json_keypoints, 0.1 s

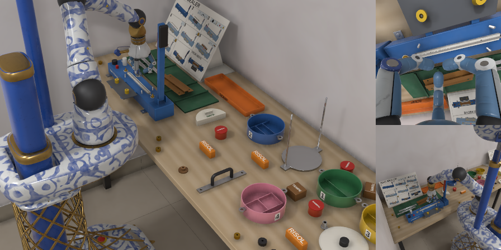R 397 302 121, 3 2 -100, 70 72 3, 17, tips 0 -16 133, 14 8 133, -14 9 132. Base. Camera -443 -1482 1245, 42 70 -58, 86 -52 0
{"arm": {"points": [394.2, 300.0, 241.3, 384.6, 288.8, 120.8, 410.3, 315.2, 122.0], "thumb": [0.0, -16.4, 132.7], "index": [14.1, 8.4, 132.6], "middle": [-14.2, 8.5, 132.4]}, "base": [0.0, 0.0, 0.000]}

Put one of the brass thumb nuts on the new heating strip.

{"arm": {"points": [392.5, 288.5, 256.1, 378.5, 278.6, 135.9, 409.5, 298.9, 136.3], "thumb": [0.0, -16.6, 132.1], "index": [14.1, 8.6, 132.6], "middle": [-14.3, 7.8, 132.5]}, "base": [0.1, 0.1, 0.000]}
